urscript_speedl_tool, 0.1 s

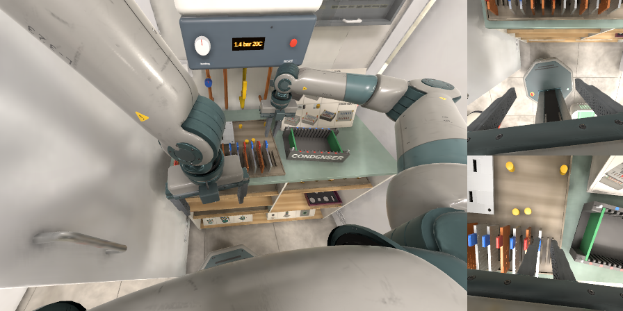R 165 503 503, 0 100 7, 100 0 3, 24. L -51 400 145, 0 100 0, 97 0 22, 128. Camera 633, 0 80 60, 100 0 0

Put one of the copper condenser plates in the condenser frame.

speedl(in_tool([-0.041, -0.236, 0.020, 0.00, -0.13, -0.16]), a=5) # right
rq_move(207) # right
speedl(in_tool([0.000, 0.000, 0.000, 0.00, 0.00, 0.00]), a=5) # left
rq_move(0) # left
